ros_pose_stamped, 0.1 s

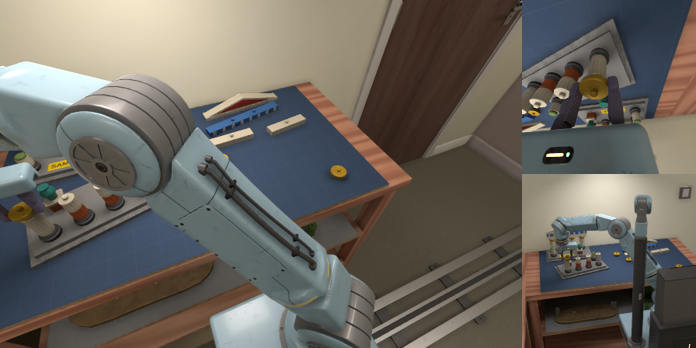R 408 475 121, 0 0 -100, 0 100 0, 38. Base. Camera 12 155 505, 61 -25 -75, -39 -92 0
pose: {position: {x: 0.4084, y: 0.4754, z: 0.1215}, orientation: {x: 0.002, y: -1.000, z: -0.001, w: 0.002}}
gripper: {position: 0.0384}
base: {forward: 0.0000, left: 0.0000, turn_left: 0.000}

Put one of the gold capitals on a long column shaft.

pose: {position: {x: 0.4087, y: 0.4763, z: 0.1235}, orientation: {x: -0.003, y: -1.000, z: -0.001, w: 0.002}}
gripper: {position: 0.0485}
